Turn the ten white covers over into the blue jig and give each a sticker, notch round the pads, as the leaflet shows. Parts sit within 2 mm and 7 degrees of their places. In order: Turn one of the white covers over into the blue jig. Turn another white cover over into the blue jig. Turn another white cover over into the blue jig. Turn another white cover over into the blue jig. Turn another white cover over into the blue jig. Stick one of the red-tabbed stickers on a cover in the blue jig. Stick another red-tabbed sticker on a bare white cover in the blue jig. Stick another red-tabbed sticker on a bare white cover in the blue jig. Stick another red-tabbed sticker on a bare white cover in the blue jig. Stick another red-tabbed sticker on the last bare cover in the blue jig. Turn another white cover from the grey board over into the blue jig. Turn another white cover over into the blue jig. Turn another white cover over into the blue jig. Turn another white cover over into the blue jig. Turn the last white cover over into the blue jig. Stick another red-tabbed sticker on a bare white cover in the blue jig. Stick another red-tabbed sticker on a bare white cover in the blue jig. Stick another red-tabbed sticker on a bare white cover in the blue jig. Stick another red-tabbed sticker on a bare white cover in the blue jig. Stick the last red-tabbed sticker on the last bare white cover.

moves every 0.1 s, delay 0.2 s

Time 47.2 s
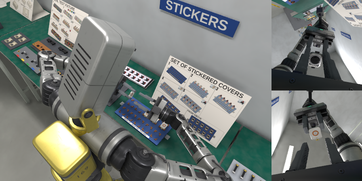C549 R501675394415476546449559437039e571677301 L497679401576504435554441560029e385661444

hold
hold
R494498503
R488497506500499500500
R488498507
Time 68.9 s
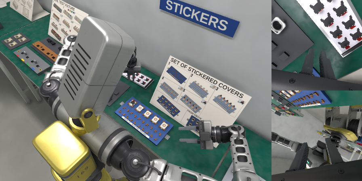C549 R547687353408535518508561421039e572645279 L493711457500600499600500496014e422644452

L496505528500519500500
L497506525500519500500
L498507522501519500500
L498508518501518500500
L498508513500516500500
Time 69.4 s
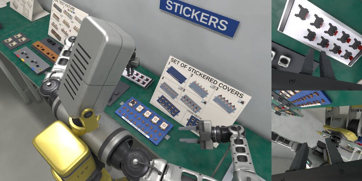C549 R547687353408535518508561421039e572645279 L491713472500600500592500461014e422646452

L499508508500512500500
L500506504500508499500
L500503501500504500500
L500501500
hold
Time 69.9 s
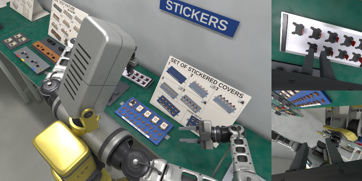C549 R547687353408535518508561421039e572645279 L490717477500600499580499440014e424648452

hold
L500504500
L500508500
L500509500
L500508500
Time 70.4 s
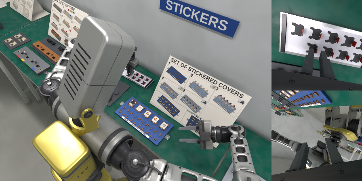C549 R547687353408535518508561421039e572645279 L490718477500600500580500440014e424649452

L500506500
L500504500
L500502500
hold
L500500500501500500486
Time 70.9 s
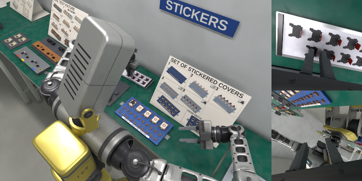C549 R547687353408535518508561421039e572645279 L490722477500600500580500440014e425650452

hold
hold
L500500500
L500499500
L500493500500498500500
L500487498500495500500
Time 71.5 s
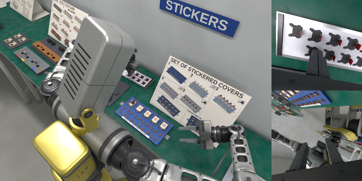C549 R547687353408535518508561421039e572645279 L490722477500600500580500440000e424650452

L501486493500490500500
L503487488500485500500
L505488482499483500500
L507489476499482500500
L508490471500482500500
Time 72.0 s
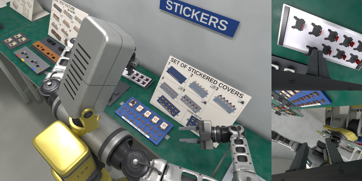C549 R547687353408535518508561421039e572645279 L491716474500600501588500453000e423648452

L508492469500481500500e502490499
Re500499499 L508493467500481500500e504490499
L509494465499481500500e507494499
L510495464499481500500e509496499
L509497464500481500500
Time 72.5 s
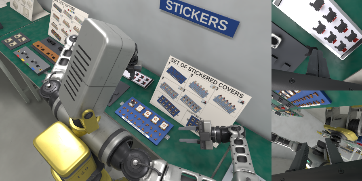C549 R547687353408535518508561421039e572646279 L495711458500600501599500486000e424643452

L510497464500482500500
L509499463499481500500
L509500464499481500500
L509501465500481500500
L509503466500481500500
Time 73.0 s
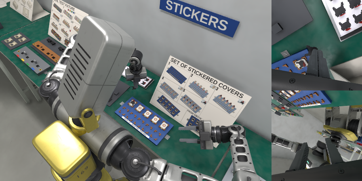C549 R547687353408535518508561421039e572645279 L500709438500600500598500522000e431642451

L509505468500481500500
L508507471500481500500
L507508474499482499500
L505510479499483499500
L504511485500485500500
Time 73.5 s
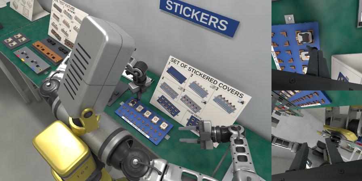C549 R547687353408535518508561421039e572645279 L505711420500600501583500555000e441642449

L502511491500488500500
L501509496500492500500
L500505499500496500500
hold
hold
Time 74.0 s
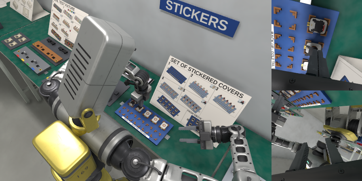C549 R547687353408535518508561421039e572645279 L507716412500600500567500574000e446645447

hold
L501504502
L501507503500499500500
L501507501
L501505500
L500504500
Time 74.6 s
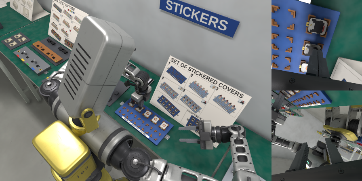C549 R547687353408535518508561421039e572645279 L507718413500600500566500576000e446646447

L500503500
L500502500
L500502500500500500514
hold
hold
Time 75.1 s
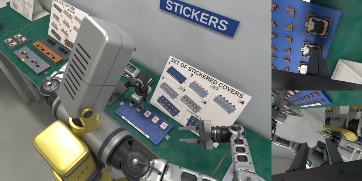C549 R547687353408535518508561421039e572645279 L508720413500600500565500576000e446647447

hold
L500498500
L500491501500502500500
L499484502500504500500e497488501
L499484505500509500500
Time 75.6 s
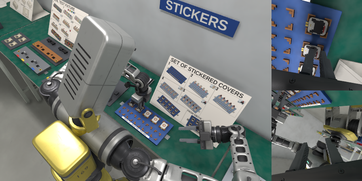C549 R547687353408535518508561421039e572645279 L508720413500600500566500575014e446648447

L499488509500514500500
L498491516500517500500
L496492521500518500500
L496493525500519500500
L496495528500519500500
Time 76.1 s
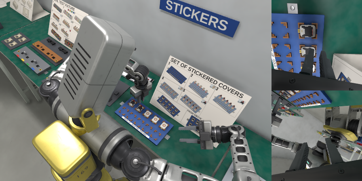C549 R547687353408535518508561421039e572645280 L507713419500600500581500558014e443643448

L495496530500519500500
L495497531500519500500
L495498532501519500500
L495500533501519500500
L495500533500519500500
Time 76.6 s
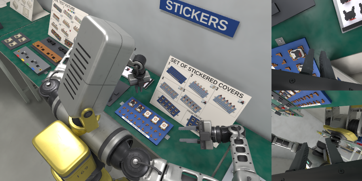C549 R547687353408535518508561421039e572645280 L504710435501600500597500525014e435643450

L495501533500519500500
L495502532501519500500
L495503531501519500500
L495504531500519500500
L495505530500519500500
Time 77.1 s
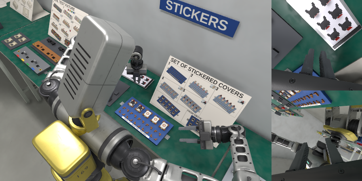C549 R547687353408535518508561421039e572645280 L501711453500600500599500489014e430644451

L496506527501519500500
L497507524501519500500
L497508519500518500500
L498508513500516500500
L499507508501512500500
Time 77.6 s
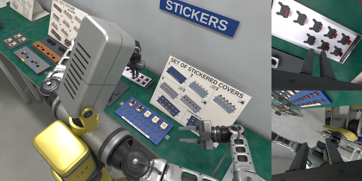C549 R547687353408535518508561421039e572645280 L499714468500600500589500454014e429647452

L500506504501508500500
L500503501500504500500
L500501500
hold
hold
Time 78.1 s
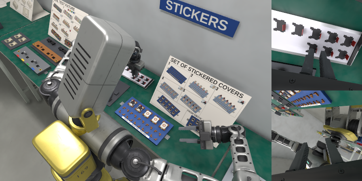C549 R547687353408535518508561421039e572645279 L498717471500600500580500440014e430649452

L499503500
L499507500
L499509500
L500509500
L500507500
L500504500
hold
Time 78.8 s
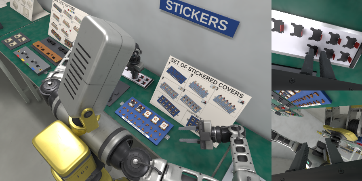C549 R547687353408535518508561421039e572645280 L498721471500600500580500440014e430650451

hold
L501500500500501500486
hold
hold
hold
